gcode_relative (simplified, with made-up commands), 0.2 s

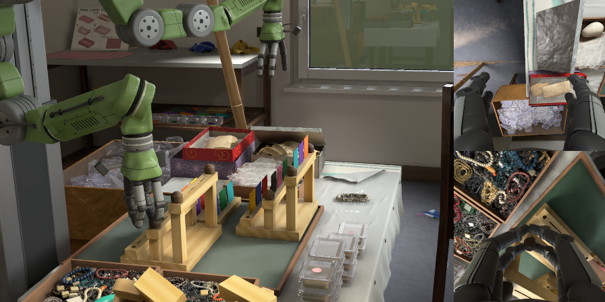R 370 -213 125, 3 1 -100, -73 69 -2, 0, tips 18 -7 146, 18 6 146, -18 14 145, -18 -14 145. L 380 669 294, 0 0 -100, 0 -100 0, 126, tips 18 74 147, 18 -74 147, -18 -74 147, -18 74 147. Base. Camera 980 -1340 621, -34 90 -27, 94 35 -3

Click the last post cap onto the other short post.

T1 G91 G1 X-0.1 Y-0.3 Z-0.4 A0.0 B0.0 C0.0 S0.4
